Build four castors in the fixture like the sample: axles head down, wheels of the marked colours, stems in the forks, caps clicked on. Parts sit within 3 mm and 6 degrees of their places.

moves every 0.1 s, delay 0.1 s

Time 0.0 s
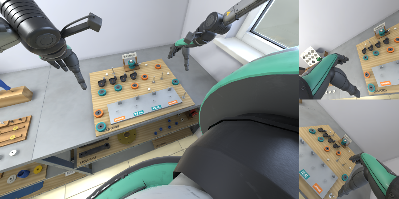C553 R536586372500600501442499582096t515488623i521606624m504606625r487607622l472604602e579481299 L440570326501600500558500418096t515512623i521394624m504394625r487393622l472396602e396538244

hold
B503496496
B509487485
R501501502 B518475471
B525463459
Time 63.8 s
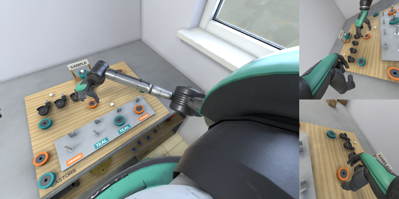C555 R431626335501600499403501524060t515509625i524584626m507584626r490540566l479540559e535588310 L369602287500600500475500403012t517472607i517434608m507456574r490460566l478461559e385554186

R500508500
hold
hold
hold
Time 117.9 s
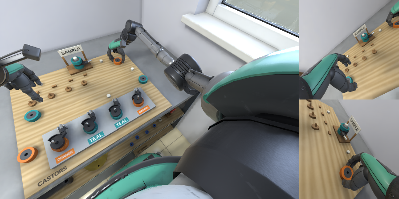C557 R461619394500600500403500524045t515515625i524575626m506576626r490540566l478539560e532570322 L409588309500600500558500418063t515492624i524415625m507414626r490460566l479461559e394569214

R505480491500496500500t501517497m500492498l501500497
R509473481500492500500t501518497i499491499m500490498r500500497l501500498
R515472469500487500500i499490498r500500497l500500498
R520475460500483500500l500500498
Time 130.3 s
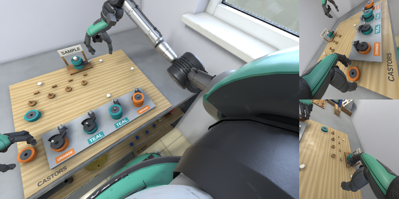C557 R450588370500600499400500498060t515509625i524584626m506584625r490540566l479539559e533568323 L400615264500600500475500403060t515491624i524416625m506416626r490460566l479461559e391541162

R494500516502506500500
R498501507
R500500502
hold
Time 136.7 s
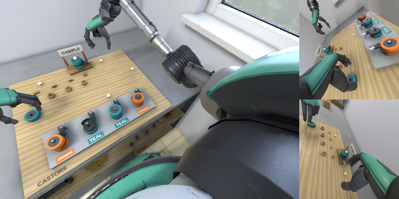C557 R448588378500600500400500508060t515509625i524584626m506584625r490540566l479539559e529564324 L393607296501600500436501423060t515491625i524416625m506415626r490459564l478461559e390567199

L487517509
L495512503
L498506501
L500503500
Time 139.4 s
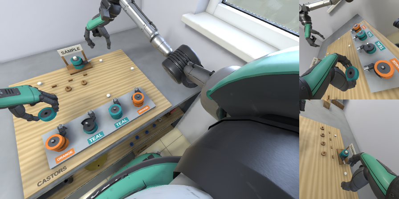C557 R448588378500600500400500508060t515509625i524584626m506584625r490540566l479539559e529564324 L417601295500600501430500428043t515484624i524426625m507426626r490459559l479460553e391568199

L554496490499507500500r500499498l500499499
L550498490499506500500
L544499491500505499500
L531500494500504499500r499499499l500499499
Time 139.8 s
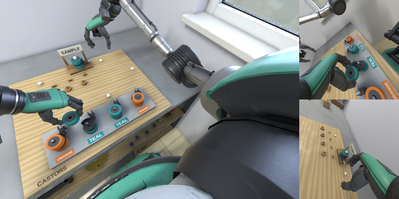C557 R448588378500600500400500508060t515509625i524584626m506584625r490540566l479539559e529564324 L439599291499600500424499435043t515484624i524426625m507426626r490458556l478459552e393571202

L518502496
L508503498
L502503500
hold
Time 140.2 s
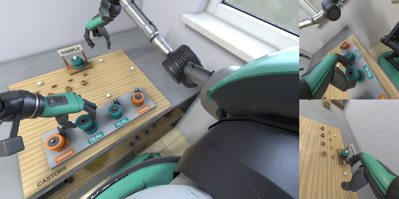C557 R448588378500600500400500508060t515509625i524584626m506584625r490540566l479539559e529564324 L449600289500600500422500438043t515484624i524426625m507426626r490457556l478458551e394573204

hold
hold
hold
L500500499
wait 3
L500501501
L501502502
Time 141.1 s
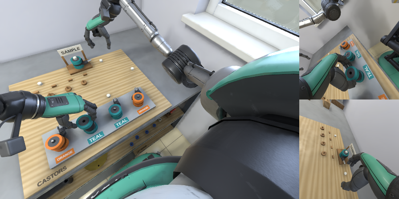C557 R448588378500600500400500508060t515509625i524584626m506584625r490540566l479539559e529564324 L449600289500600500422500438043t515484624i524426625m507426626r490457556l478458551e394573204

L501504501
L500506500
L500509500
L500511500
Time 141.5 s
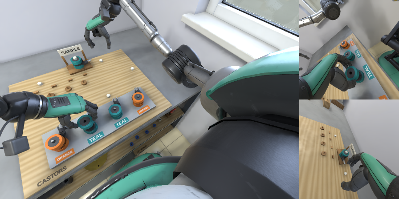C557 R448588378500600500400500508060t515509625i524584626m506584625r490540566l479539559e529564324 L449602290500600500422500438043t515484624i524426625m507426626r490457556l478458551e395574204

L500511500
L500510500
L500507500501500500500
L500505500
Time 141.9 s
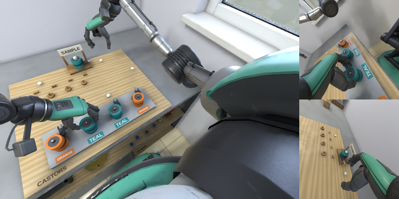C557 R448588378500600500400500508060t515509625i524584626m506584625r490540566l479539559e529564324 L449607290500600500422500438043t515484624i524427625m507426625r490457556l478458551e395575203

hold
hold
L499503500499500500500
L499501499498500499500
L500500499497500499500
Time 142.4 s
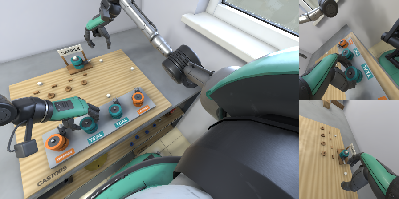C557 R448588378500600500400500508060t515509625i524584626m506584625r490540566l479539559e529564324 L449607290500600501422501438043t515484624i524427625m507427625r490457556l478458551e395575202

L500499499497500499500
L500499499
L500501500t502481497i499507499
L500502500
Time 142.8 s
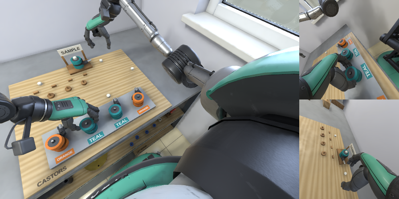C557 R448588378500600500400500508060t515509625i524584626m506584625r490540566l479539559e529564324 L449607290502600497422500438043t515484624i524427625m507427625r490457556l478458551e396575203

L500502500
L500502500
L500502500
hold
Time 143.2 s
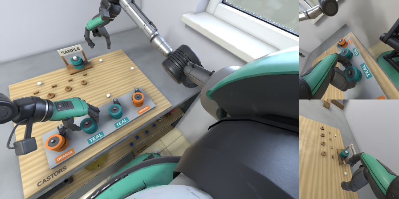C557 R448588378500600500400500508060t515509625i524584626m506584625r490540566l479539559e529564324 L449608290502600498422500438043t515484624i524426625m507426626r490457556l478458551e396575203

hold
Lt501491499i500504500m499505499
L500500500t501500500i500501500m500501500
L500497499t500501500i500499500m500499500
L501491501t500501500i500498500m501498500
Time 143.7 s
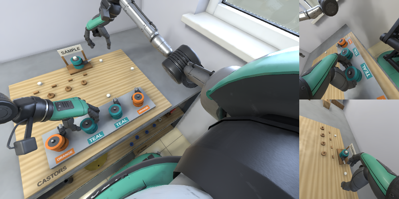C557 R448588378500600500400500508060t515509625i524584626m506584625r490540566l479539559e529564324 L449608290502600497422500438045t516485624i524426626m506426626r490457556l478458551e396575203

L502480508500499500500t500501500i500497500m500497500
L504472517500497500500t500502500i500497500m500497500
L506474527501495501500t499507500i500492500m500491500r500500503l500501503
L506481533501494501500t499505500r500501504
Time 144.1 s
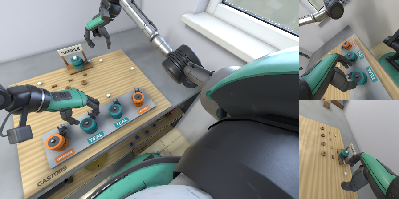C557 R448588378500600500400500508060t515509625i524584626m506584625r490540566l479539559e529564324 L450601293502600497423500436049t516487624i524423626m507423626r490457556l478458551e396574208

L506490528501495500500r500502507l501502506
L504496518501497500500r500501504l501501503
L502499508t500499500r500500504l500500503
Lr500500502l500500502
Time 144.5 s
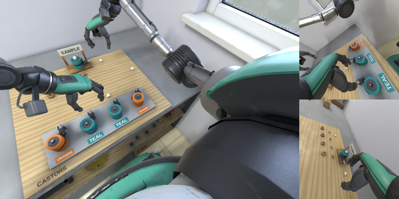C557 R448588378500600500400500508060t515509625i524584626m506584625r490540566l479539559e529564324 L452595305502600498428500431061t515491624i524416626m507415626r490459562l478460556e398573219

L500500500r500500502
Lr500500502
Li499499500l501500501
Lt500503500i499496500m499505498
Lt500509501i496489501m498519489
Lt500516500i494487500m499538468r500501501l500501501
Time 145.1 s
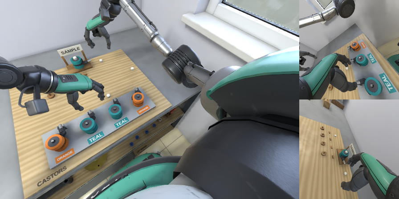C557 R448588378500600500400500508060t515509625i524584626m506584625r490540566l479539559e529564324 L452596305502600499428500431060t515491625i524415626m507416625r490459565l479460559e399573220

Lt500518498i494483498m500535459
Lt500513497i494489497m502521462
Lt500507498i497493498m501506478
hold
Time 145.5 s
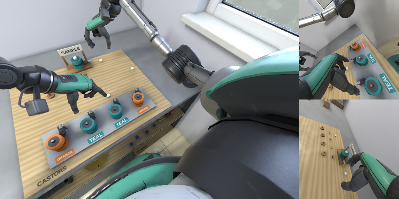C557 R448588378500600500400500508060t515509625i524584626m506584625r490540566l479539559e529564324 L452596305502600499428500431066t515507624i518398625m505454590r490460566l478461559e399573220

Lm500500497
hold
hold
L501500505500499500500t500488502i500505502
L502500511500498501500t500484501i500510502
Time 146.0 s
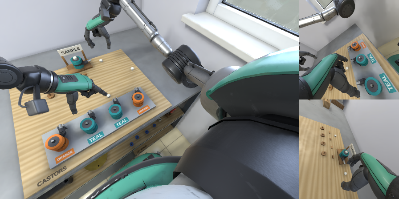C557 R448588378500600500400500508060t515509625i524584626m506584625r490540566l479539559e529564324 L452596305502600499428500431071t515512623i515394624m506457575r490460566l478461560e399573220

L504502519500496501500t500483497i500511502
L505504525500495500500t500488491i500512498
L506508528501495500500t501488483i500510493
L506512527501495501500t501491486i500510488
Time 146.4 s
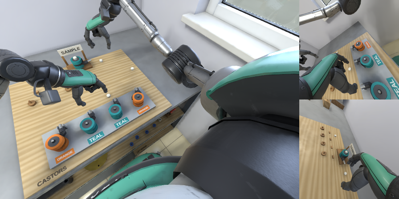C557 R448588378500600500400500508060t515509625i524584626m506584625r490540566l479539559e529564324 L453597313501600498431500427046t515493621i515407626m506457575r490460566l478461560e401573226

L505515525501495501500t501489490i501511484
L504518523502496501500t501489496i501511488
L504521521502496500500t501491499i501510494
L504525518501496500500t500497500i501509499
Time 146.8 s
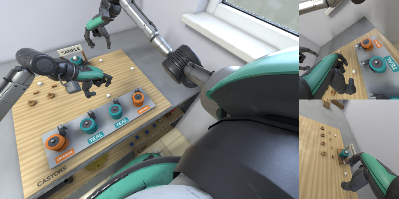C557 R448588378500600500400500508060t515509625i524584626m506584625r490540566l479539559e529564324 L455603324500600499436500423025t517480607i516423609m506457575r490460566l478461560e407574232

L503527514i501505500e509504505
L502527511501498500500i500503500
L501525507
L501522503t500501500i500501500m500500499
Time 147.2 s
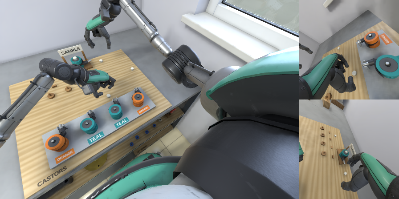C557 R448588378500600500400500508060t515509625i524584626m506584625r490540566l479539559e529564324 L456613330500600499439500421018t517477607i517430608m506457575r490460566l478461560e411577235

L501515501t500498499i500504499m500500498r500500499l501500499
L500508501t500498500i500501500m500500499r501500500l501500500
Lt500498499i500502499
Lt501499500i500498500m500500501r500500501
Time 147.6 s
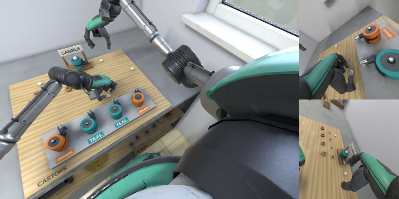C557 R448588378500600500400500508060t515509625i524584626m506584625r490540566l479539559e529564324 L457622331500600500440500420016t517476606i517433608m506457573r490460566l479461559e413579235

hold
L500500499
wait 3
L501503500t500495500i500505500
L501506500
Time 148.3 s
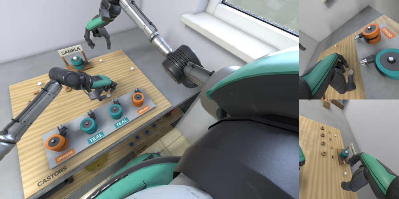C557 R448588378500600500400500508060t515509625i524584626m506584625r490540566l479539559e529564324 L457622331500600500440500420016t518475606i517431608m506457574r490460566l479461560e413579235

L501506499
L500505500i501505500
L500503500t500499500i501505500
Lt500499500i501505500
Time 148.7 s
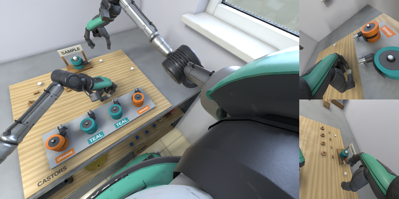C557 R448588378500600500400500508060t515509625i524584626m506584625r490540566l479539559e529564324 L457624331500600500440500420008t518470606i518436608m506457574r490460566l479461560e413580234

hold
Li500501499m500500499r500500499
Lt500497499i500503498m500500497r500500497l500500498
Lt500497498
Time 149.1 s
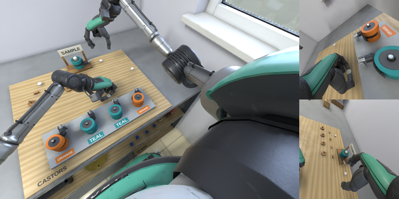C557 R448588378500600500400500508060t515509625i524584626m506584625r490540566l479539559e529564324 L457625331500600500440500420007t517470606i518440608m506457574r490460566l479461560e413580234

L500496500t501496498i501505498m500500497r500500497l501500497
L500491499m500500497r500500497l501499497
L499481494t500497499m500500497r500500497
L497473486500501500500m500500497r500500497l500500498
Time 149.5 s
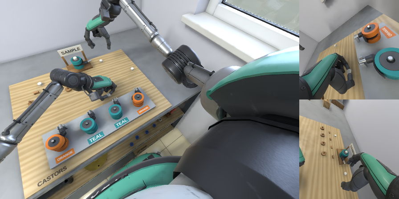C557 R448588378500600500400500508060t515509625i524584626m506584625r490540566l479539559e529564324 L457623331500600500440500420005t518468606i518440608m506457570r490460563l479461556e413579234

L494470475500502500500m500500497r500500497l500500498
L493472465500503500500
L491477457499504500500m500500497r500499497l500499498
L490482454499505500500t500497498m500500497l500499498
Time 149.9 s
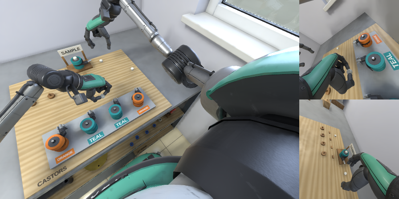C557 R448588378500600500400500508060t515509625i524584626m506584625r490540566l479539559e529564324 L454610319500600502437501422005t518468606i519440608m506457566r490460559l479460554e406578228

L490488452499505500500
L490493452499504500500m500499498r500499499l500499499
L491496457498504500500
L493499464498504500500
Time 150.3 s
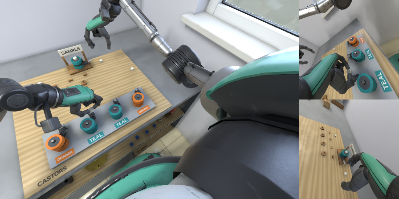C557 R448588378500600500400500508060t515509625i524584626m506584625r490540566l479539559e529564324 L450605300499600502433501426005t518467606i519440608m506456563r490459557l478459552e398576212

L495501476i501506498r499499499l500499499
L497502486499501499500
L499502494t500498499i500505498r499499499
L500502498t500499499i500503498m500500501r500499501l501501501
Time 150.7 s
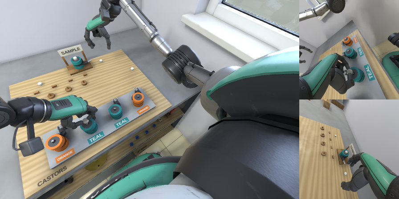C557 R448588378500600500400500508060t515509625i524584626m506584625r490540566l479539559e529564324 L448605291500600501430500428005t518467606i519440608m506455563r490458556l478458551e395574202

Lt500500499m500500503r500500502l501501502
Lr500501503l501501503
Lm500500503
hold
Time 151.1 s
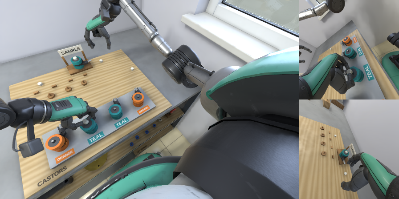C557 R448588378500600500400500508060t515509625i524584626m506584625r490540566l479539559e529564324 L448606290500600500430500428006t518468606i518440608m506456566r490458559l479459553e395574201

hold
L500501499
L500502499
L500503499
L500504499m500501501r500500501l500501501
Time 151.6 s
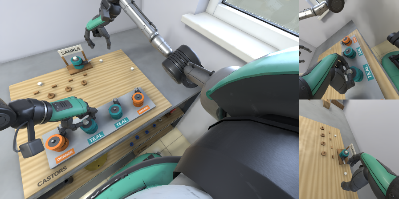C557 R448588378500600500400500508060t515509625i524584626m506584625r490540566l479539559e529564324 L448606290500600500430500428006t518468606i518440608m506456567r490459559l479459554e395574201

L500505500
L500505500
L501503500
L500502500
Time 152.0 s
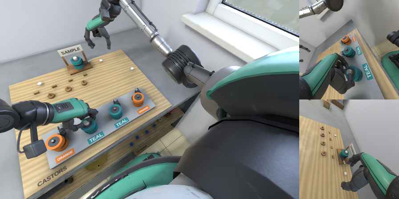C557 R448588378500600500400500508060t515509625i524584626m506584625r490540566l479539559e529564324 L448608290500600500430500428005t518468606i518440608m506457568r490459560l478460555e395574200

L500501500
hold
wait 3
L500501499
hold
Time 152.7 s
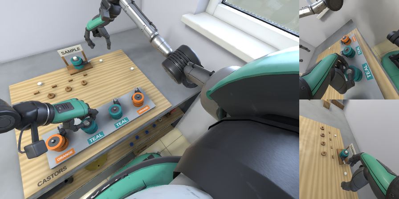C557 R448588378500600500400500508060t515509625i524584626m506584625r490540566l479539559e529564324 L448609290500600500430500428005t518468606i518440608m506457568r490459560l478460555e395575200

hold
L500501500
Lt499498500i501504499
Li500503499
L500500500t500499500i500501500
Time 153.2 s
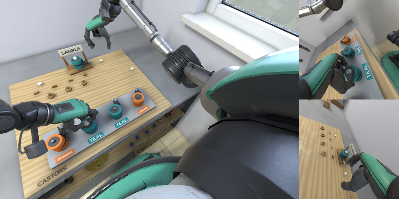C557 R448588378500600500400500508060t515509625i524584626m506584625r490540566l479539559e529564324 L448609290500600500430500428005t518468606i518440608m506457568r490459560l478460555e395575200

Lt501501500i500499500
L500499500t501502500i500499500
Lt500503501i500498500
L500497500t500502500
L501495500
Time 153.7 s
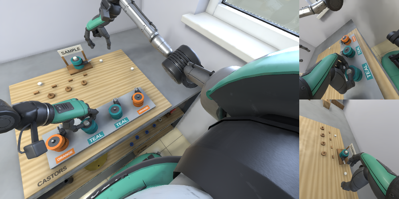C557 R448588378500600500400500508060t515509625i524584626m506584625r490540566l479539559e529564324 L448609290500600500430500428007t518470606i518438608m506457568r490459560l478460555e395575200

L501493500t500500499i500499499m500500502r500500502l500500502
L500494500i500499500m500500504r500501503
L500496500t499499500m500500505r500501504l500500503
Lm500500504r500501503
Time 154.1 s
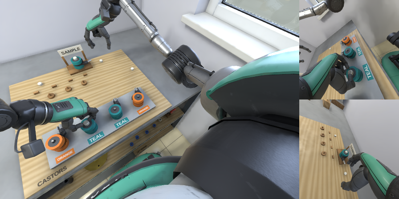C557 R448588378500600500400500508060t515509625i524584626m506584625r490540566l479539559e529564324 L448607290500600500430500428009t518471606i518437608m506457569r490459561l478460556e395574201

Lt499500501m500500503r500500502
Lr500500502l501500501
Lt500497500i500503500l501501502
L500499500t500495500i500505500
Li500505500
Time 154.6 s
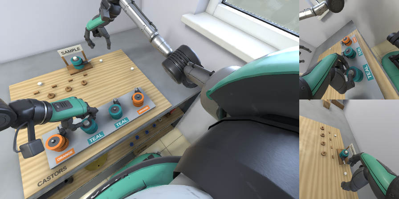C557 R448588378500600500400500508060t515509625i524584626m506584625r490540566l479539559e529564324 L448606290500600500430500428007t517469606i518437608m506457574r490460566l479461559e395574201

Lt500497500i500505500
L500501499i501505500
L500504500t500499500i501505500
L500506500t500498500i501505500
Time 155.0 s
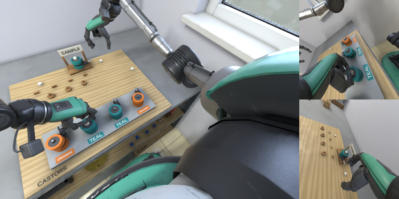C557 R448588378500600500400500508060t515509625i524584626m506584625r490540566l479539559e529564324 L448606290500600500430500428000t517465606i519444608m506457574r490460566l479461560e395574201

L500508500t500497500i500504500
L499511499t500497500
L499511499t500497501
L498511499
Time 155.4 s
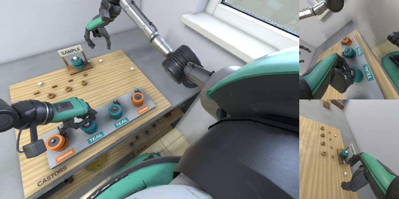C557 R448588379500600500400500508060t515509625i524584626m506584625r490540566l479539559e529564324 L448607291500600501430501428000t517462605i519448606m506457574r490460566l479461560e395575201

hold
Lt501498502
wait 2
L499505498t500508502i498489502
L499501498t501513501i498482502
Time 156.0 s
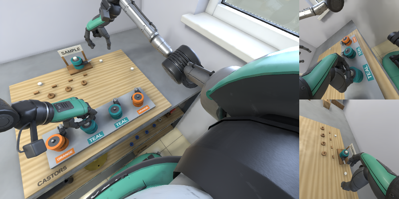C557 R448588379500600500400500508060t515509625i524584626m506584625r490540566l479539559e529564324 L448607291500600501430501428000t517460605i519448606m506457574r490460566l479461560e395575201

L499498499t501517503i497480502
L499497500t501516503i499489501
L500498500t500507502i499500500
L500501500t499498500i500504500
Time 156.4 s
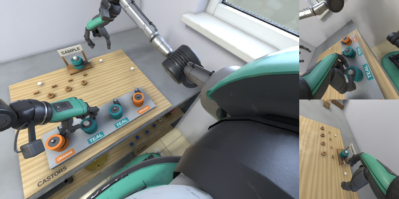C557 R448588378500600500400500508060t515509625i524584626m506584625r490540566l479539559e529564324 L448607290500600500430500428019t518477607i517429608m506457574r490460566l479461560e395574200

L500504500t499494499
L500506500i500502500
L500505500
L501504500
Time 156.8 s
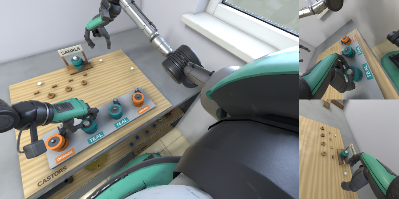C557 R448588378500600500400500508060t515509625i524584626m506584625r490540566l479539559e529564324 L448608290500600500430500428013t517473607i517433608m506457574r490460566l479461560e395575200

L501502499
hold
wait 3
Lt501498500i501505500
hold
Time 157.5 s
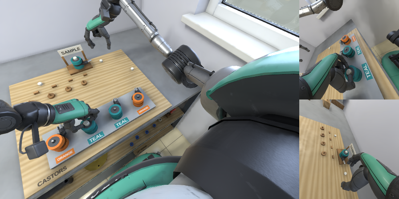C557 R448588378500600500400500508060t515509625i524584626m506584625r490540566l479539559e529564324 L448609290500600500430500428012t517472607i517433608m506457574r490460566l479461560e395575200

Li501505500
Lt500497500i501506500
Li500505500
Lt500499500i500501500
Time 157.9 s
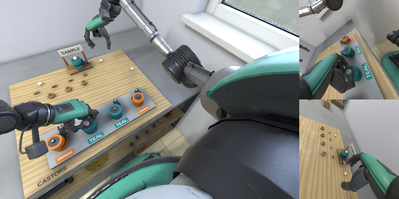C557 R448588378500600500400500508060t515509625i524584626m506584625r490540566l479539559e529564324 L448609290500600500430500428007t518470607i518439608m506457574r490460566l479461560e395575200

Lt500499499i500502498m500500499r500500499l500500499
L500500500t500496497i501504496m500500497r500500497l500500498
Lt500495497i501506496l501500497
Lm500500497r500500497
L500499500t500495498i501507497m500500497r500500497l501499497
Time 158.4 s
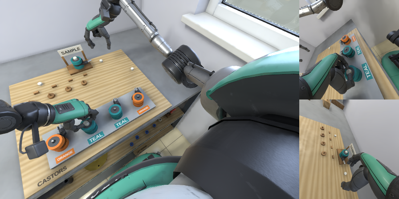C557 R448588378500600500400500508060t515509625i524584626m506584625r490540566l479539559e529564324 L448609290500600500430500428005t518468606i518440607m506457572r490460564l479461558e395575200

L500497500m500500497
L500496500m500500497r500500497l500500498
Lm500500497r500500497l500500498
L500498500
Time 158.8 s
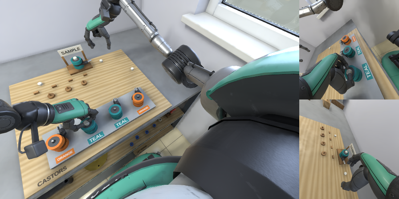C557 R448588378500600500400500508060t515509625i524584626m506584625r490540566l479539559e529564324 L448609290500600500430500428005t518468606i518440608m507457568r490460561l479460555e395575200

Lm500500497r500499497l500499498
hold
hold
Lm500499498r500499499l500499499
